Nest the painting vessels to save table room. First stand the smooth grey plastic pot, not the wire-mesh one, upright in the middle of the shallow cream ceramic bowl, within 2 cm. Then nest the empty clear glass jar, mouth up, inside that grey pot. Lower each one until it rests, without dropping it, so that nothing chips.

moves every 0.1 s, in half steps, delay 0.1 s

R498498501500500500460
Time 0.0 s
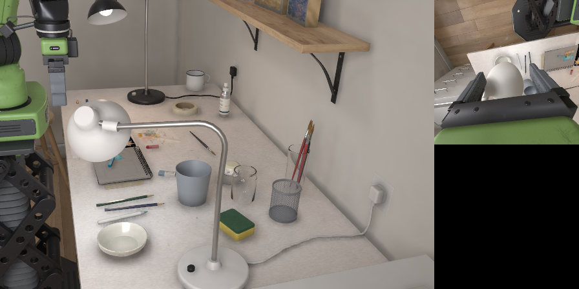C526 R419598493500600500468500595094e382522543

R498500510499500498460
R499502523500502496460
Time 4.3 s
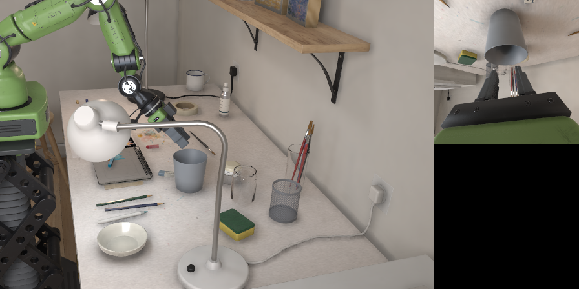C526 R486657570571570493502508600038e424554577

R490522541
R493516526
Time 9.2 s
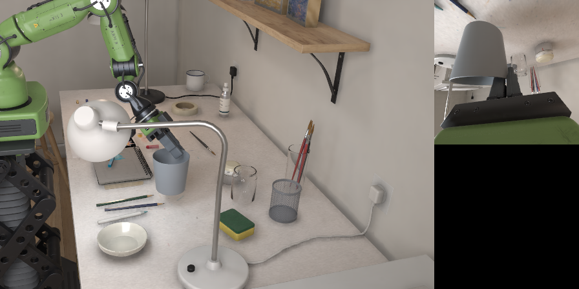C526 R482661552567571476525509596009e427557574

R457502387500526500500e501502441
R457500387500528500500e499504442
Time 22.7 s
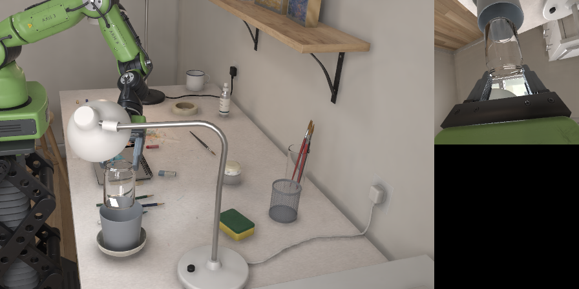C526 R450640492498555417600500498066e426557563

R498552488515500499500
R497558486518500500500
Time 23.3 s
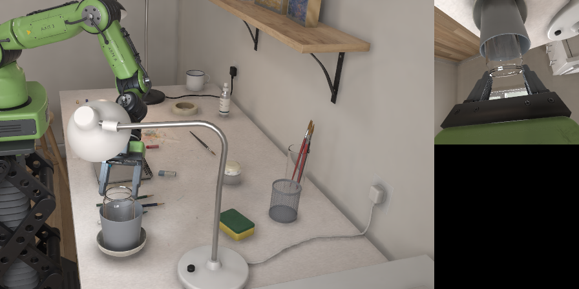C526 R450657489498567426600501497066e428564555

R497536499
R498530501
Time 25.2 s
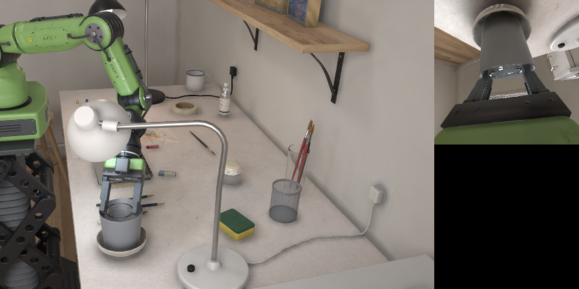C526 R451668488498568427600500497066e431574551

hold
R497498499
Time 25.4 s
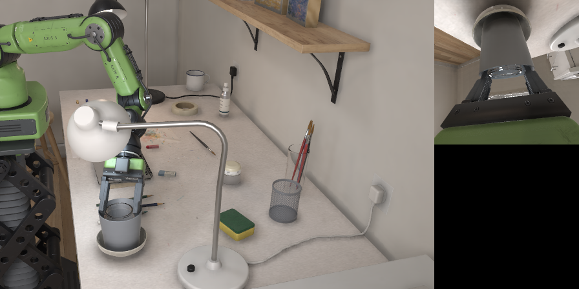C526 R451668489498568427600500497070e431574551

hold
R497494499
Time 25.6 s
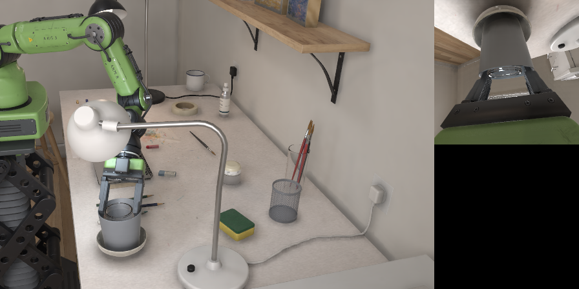C526 R451668489498568427600500497070e431574551

R498484501
R497472504500500500524
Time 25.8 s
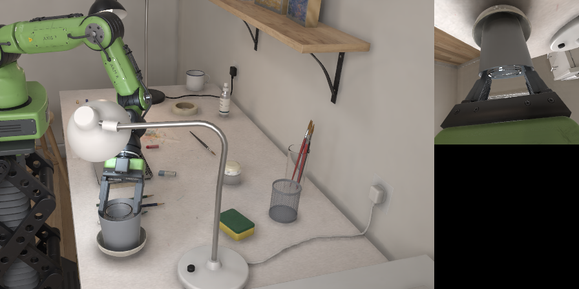C526 R451668488498568427600500497070e431574551

R497460508
R498454517
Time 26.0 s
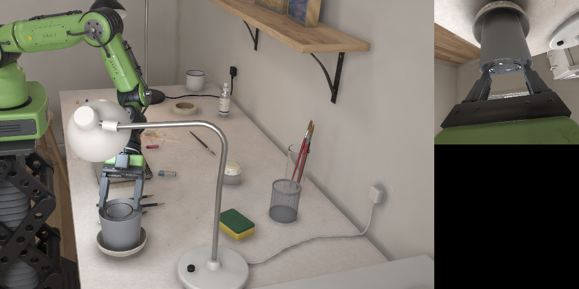C526 R451665489498568427600500498070e430571552

R498458539
R499466559
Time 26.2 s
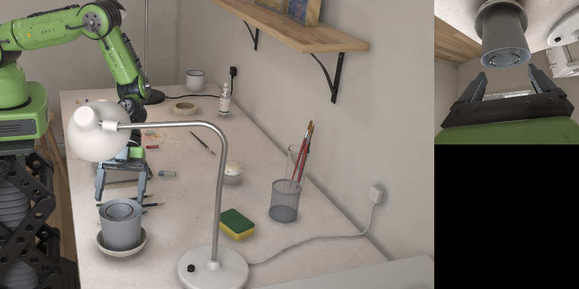C526 R450660491498568427600500498094e429567553

R501468576
R501468583
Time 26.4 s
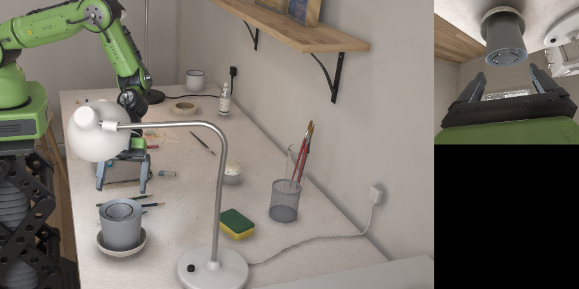C526 R451657498498568427600500498094e428564557

R500472577
R499478564
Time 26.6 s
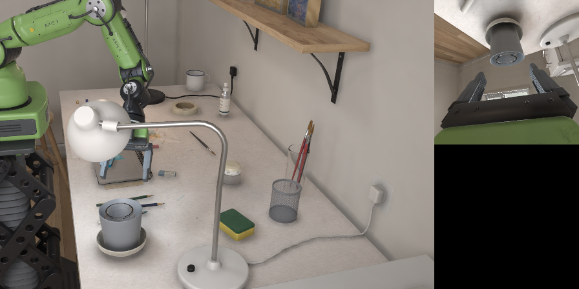C526 R451654507499568427600500498094e428560563

R498482544
R496488527
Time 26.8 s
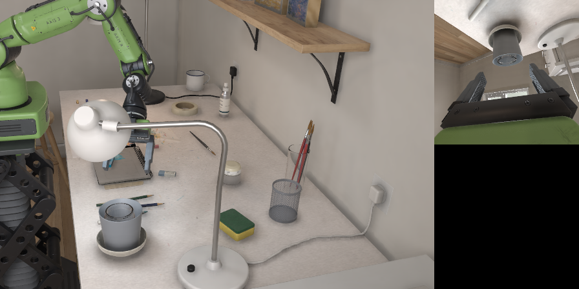C526 R451652513498568427600500498094e427558567

R498494513
hold
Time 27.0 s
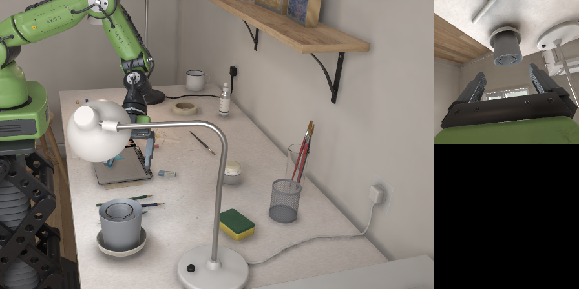C526 R451651516498568427600500498094e427557569

hold
hold
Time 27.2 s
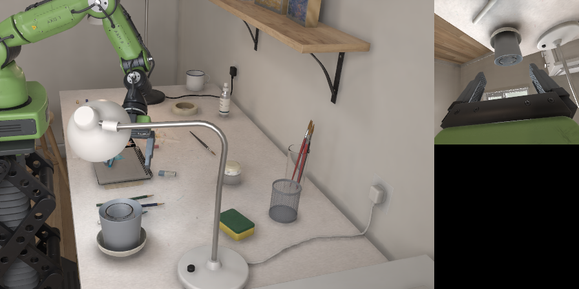C526 R451651516498568427600500497094e427557570

hold
hold
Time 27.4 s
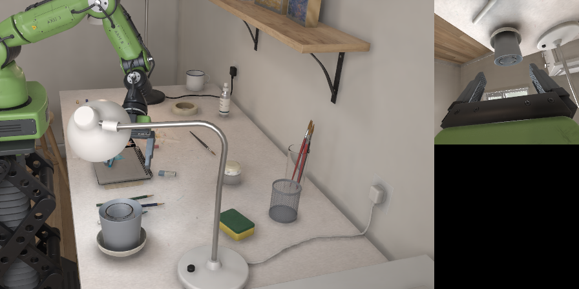C526 R451651516498568427600500497094e427557570

hold
hold
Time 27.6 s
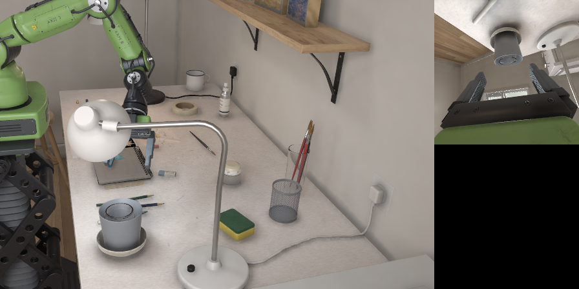C526 R451651516498568427600500497094e427557570

hold
hold
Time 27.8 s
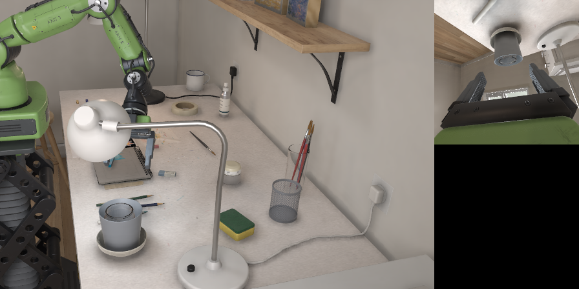C526 R451651516498568427600500497094e427557570

done
